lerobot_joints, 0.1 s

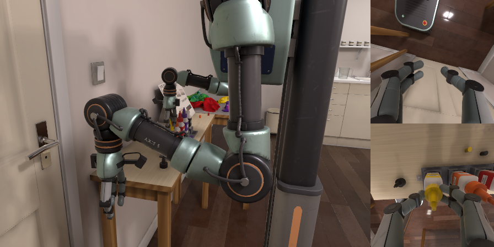R joints -6 37 113 37 -102 104, 382 -377 143, 0 -1 -100, -1 -100 1, 25, tips 0 -20 145, 12 22 146, -12 21 146. L joints -13 6 126 6 -112 -74, 328 253 135, 0 0 -100, -22 98 0, 34, tips 0 26 145, 12 -25 146, -12 -25 146. Torso joints 846. Base. Camera 29 760 513, 23 -93 -28, -97 -24 2
{"right_j1.pos": -6.3, "right_j2.pos": 37.0, "right_j3.pos": 112.6, "right_j4.pos": 37.2, "right_j5.pos": -101.9, "right_j6.pos": 103.9, "right_grip.pos": 20, "right_thumb_x.pos": 0.0, "right_thumb_y.pos": -20.4, "right_thumb_z.pos": 144.9, "right_index_x.pos": 11.5, "right_index_y.pos": 21.7, "right_index_z.pos": 146.0, "right_middle_x.pos": -11.5, "right_middle_y.pos": 21.1, "right_middle_z.pos": 146.1, "left_j1.pos": -13.5, "left_j2.pos": 5.7, "left_j3.pos": 125.9, "left_j4.pos": 6.1, "left_j5.pos": -112.4, "left_j6.pos": -73.7, "left_grip.pos": 27, "left_thumb_x.pos": 0.0, "left_thumb_y.pos": 25.8, "left_thumb_z.pos": 145.4, "left_index_x.pos": 11.5, "left_index_y.pos": -24.9, "left_index_z.pos": 146.4, "left_middle_x.pos": -11.5, "left_middle_y.pos": -25.2, "left_middle_z.pos": 146.4, "t1.pos": 845.7, "forward.pos": 0.0, "left.pos": 0.0, "turn_left.pos": 0.0}

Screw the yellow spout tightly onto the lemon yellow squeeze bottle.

{"right_j1.pos": -6.4, "right_j2.pos": 37.3, "right_j3.pos": 112.6, "right_j4.pos": 37.8, "right_j5.pos": -101.4, "right_j6.pos": 124.0, "right_grip.pos": 8, "right_thumb_x.pos": 0.0, "right_thumb_y.pos": 7.9, "right_thumb_z.pos": 131.7, "right_index_x.pos": 11.5, "right_index_y.pos": -1.4, "right_index_z.pos": 136.8, "right_middle_x.pos": -11.5, "right_middle_y.pos": -1.9, "right_middle_z.pos": 137.2, "left_j1.pos": -13.4, "left_j2.pos": 5.7, "left_j3.pos": 125.8, "left_j4.pos": 6.1, "left_j5.pos": -112.4, "left_j6.pos": -73.7, "left_grip.pos": 27, "left_thumb_x.pos": 0.0, "left_thumb_y.pos": 26.4, "left_thumb_z.pos": 145.3, "left_index_x.pos": 11.5, "left_index_y.pos": -25.0, "left_index_z.pos": 146.3, "left_middle_x.pos": -11.5, "left_middle_y.pos": -25.6, "left_middle_z.pos": 146.2, "t1.pos": 845.6, "forward.pos": 0.0, "left.pos": -0.1, "turn_left.pos": 0.0}
